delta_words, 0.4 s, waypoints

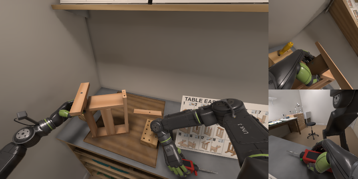R 247 605 187, 67 72 -18, -15 -11 -98, 36, tips 14 20 124, 21 71 126, 4 71 126, -13 71 122, -28 70 109. L -243 386 362, 98 0 22, 22 1 -98, 53, tips 15 -14 124, 21 -82 125, 4 -82 125, -12 -83 122, -27 -77 109. Base. Head -13 38. Camera 638, 0 61 79, 100 0 0

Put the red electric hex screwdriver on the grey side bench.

R down 6 tipaway 0 close 15t504542483i499481495m500488496r501492498l500497499 L right 0 tipnear 1 close 15t506448479i499530493m501519495r500508499l500500500 B500500500
